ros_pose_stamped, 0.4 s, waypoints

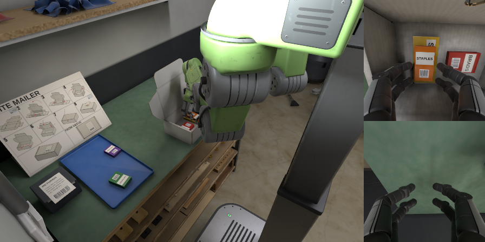R 510 -470 125, 41 1 -91, -1 100 0, 35, tips 18 -26 147, 18 25 146, -18 25 146, -18 -25 146. L 453 -183 39, 0 0 -100, -4 100 0, 49, tips 18 33 146, 18 -32 147, -18 -32 146, -18 33 146. Base. Camera -83 571 727, 49 -61 -62, -79 -61 -4
right_pose: {position: {x: 0.5102, y: -0.4696, z: 0.1247}, orientation: {x: -0.005, y: 0.978, z: 0.003, w: 0.210}}
right_gripper: {position: 0.0351}
right_thumb: {thumb_x: 0.0184, thumb_y: -0.0259, thumb_z: 0.1466}
right_index: {index_x: 0.0184, index_y: 0.0252, index_z: 0.1464}
right_middle: {middle_x: -0.0184, middle_y: 0.0251, middle_z: 0.1464}
right_ring: {ring_x: -0.0184, ring_y: -0.0250, ring_z: 0.1461}
left_pose: {position: {x: 0.4528, y: -0.1826, z: 0.0393}, orientation: {x: -0.018, y: 1.000, z: 0.002, w: 0.002}}
left_gripper: {position: 0.0491}
left_thumb: {thumb_x: 0.0183, thumb_y: 0.0326, thumb_z: 0.1463}
left_index: {index_x: 0.0184, index_y: -0.0325, index_z: 0.1465}
left_middle: {middle_x: -0.0184, middle_y: -0.0322, middle_z: 0.1463}
left_ring: {ring_x: -0.0184, ring_y: 0.0326, ring_z: 0.1464}
base: {forward: 0.0000, left: 0.0000, turn_left: 0.000}

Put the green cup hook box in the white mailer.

right_pose: {position: {x: 0.5097, y: -0.4694, z: 0.1251}, orientation: {x: -0.005, y: 0.978, z: 0.002, w: 0.210}}
right_index: {index_x: 0.0184, index_y: 0.0253, index_z: 0.1463}
right_middle: {middle_x: -0.0184, middle_y: 0.0252, middle_z: 0.1463}
right_ring: {ring_x: -0.0184, ring_y: -0.0251, ring_z: 0.1461}
left_pose: {position: {x: 0.4426, y: -0.1509, z: 0.1196}, orientation: {x: -0.018, y: 0.999, z: 0.002, w: 0.027}}
left_gripper: {position: 0.0718}
left_thumb: {thumb_x: 0.0183, thumb_y: 0.0443, thumb_z: 0.1463}
left_index: {index_x: 0.0184, index_y: -0.0442, index_z: 0.1465}
left_middle: {middle_x: -0.0184, middle_y: -0.0444, middle_z: 0.1463}
left_ring: {ring_x: -0.0184, ring_y: 0.0441, ring_z: 0.1464}
base: {forward: 0.0001, left: 0.0000, turn_left: 0.000}
